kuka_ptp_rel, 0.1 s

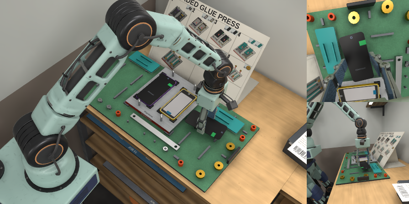R joints 22 42 -7 95 7 43 58, 499 -244 62, 0 0 -100, -100 0 0, 64. Torso joints 410. Base. Camera -250 -516 1137, 52 34 -78, 56 -83 1

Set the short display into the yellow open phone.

PTP_REL {A1 -0.03, A2 -0.40, A3 1.60, A4 0.62, A5 -1.58, A6 -0.40, A7 -4.59}
GRIP(54.5)
